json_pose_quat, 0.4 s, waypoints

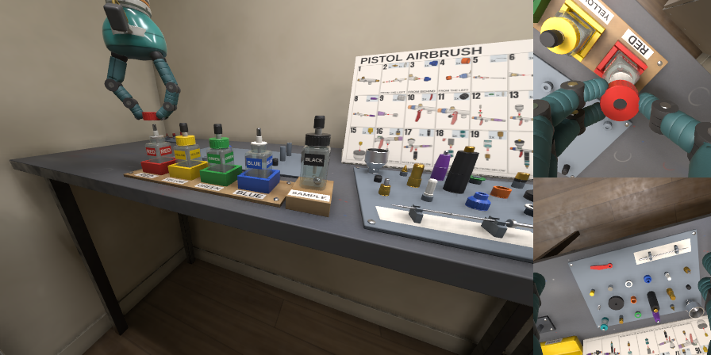R 352 -119 260, 0 0 -100, 0 100 0, 126, tips 0 -75 146, 12 74 147, -12 74 147. L 344 440 125, -1 0 -100, -76 65 0, 23, tips 0 20 145, 12 -19 147, -12 -20 146. Base. Head 34 20. Camera 169 53 123, 77 53 -35, 56 -83 0
{"right": {"position": [0.352, -0.119, 0.260], "rotation": [0.000, 0.000, -1.000, 0.000], "gripper": 0.126, "thumb": [0.000, -0.075, 0.146], "index": [0.012, 0.074, 0.147], "middle": [-0.012, 0.074, 0.147]}, "left": {"position": [0.344, 0.440, 0.125], "rotation": [0.003, 0.417, -0.909, -0.001], "gripper": 0.023, "thumb": [0.000, 0.020, 0.145], "index": [0.012, -0.019, 0.147], "middle": [-0.012, -0.020, 0.146]}, "base": [0.000, 0.000, 0.000], "head": [0.599, 0.353]}

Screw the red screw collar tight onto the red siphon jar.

{"left": {"position": [0.344, 0.440, 0.101], "rotation": [0.003, 0.394, -0.919, -0.001], "gripper": 0.008, "thumb": [0.000, -0.001, 0.136], "index": [0.012, -0.003, 0.140], "middle": [-0.012, -0.006, 0.141]}}
